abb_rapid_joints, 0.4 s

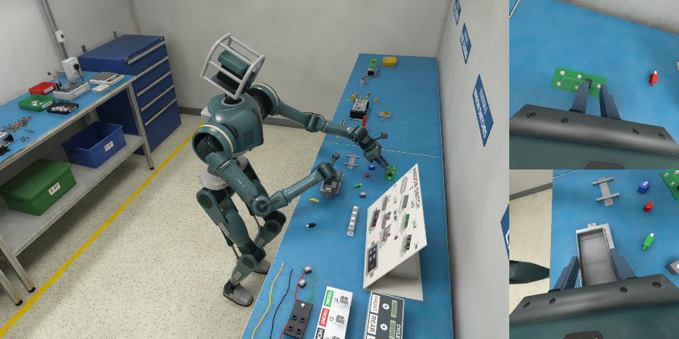R joints 45 9 -48 84 -107 77 -47, 460 98 57, -9 72 -68, 99 13 0, 57. L joints 48 33 -40 81 -152 68 35, 667 279 58, 67 7 -74, 10 -100 0, 21. Torso joints 396. Base. Camera 822 -1228 1101, -41 70 -59, 89 46 -6
T_ROB_R: MoveAbsJ [45.5,8.6,-47.6,84.2,-106.8,76.5,-46.5], vmax, fine, tool0;
T_ROB_R: g_MoveTo 56.6;
T_ROB_L: MoveAbsJ [47.8,32.8,-40.0,80.6,-152.3,67.9,34.6], vmax, fine, tool0;
T_ROB_L: g_MoveTo 21.3;
Set_torso [396.1];
Set_base [0.0,0.0,0.0];

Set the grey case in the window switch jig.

T_ROB_R: MoveAbsJ [45.5,8.4,-47.7,84.0,-106.9,76.4,-46.6], vmax, fine, tool0;
T_ROB_R: g_MoveTo 46.0;
T_ROB_L: MoveAbsJ [47.6,32.9,-39.9,80.6,-152.3,67.4,34.4], vmax, fine, tool0;
Set_base [-0.1,0.0,0.0];
